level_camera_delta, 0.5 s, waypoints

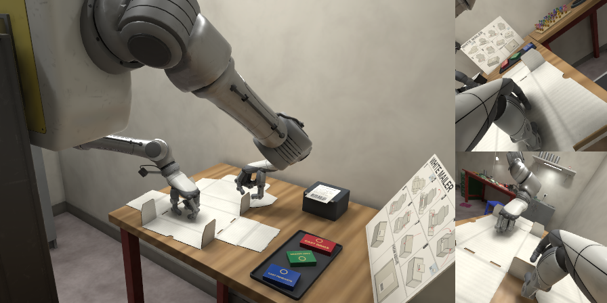R 71 558 1106, -24 96 -12, -84 -14 52, 12, tips 16 31 123, 18 71 124, 7 47 81, -11 43 72. L -135 615 1063, 1 100 -1, -85 1 53, 15, tips 16 -28 119, 18 -71 120, 7 -47 78, -11 -44 70. Base. Camera 618, 0 34 94, 100 -1 0

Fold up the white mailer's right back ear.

R500516502500500500491t500505500i500497500m500500499r500500500 L498508499501500500508t498504503i499494503m500500500r500500500 B500500500
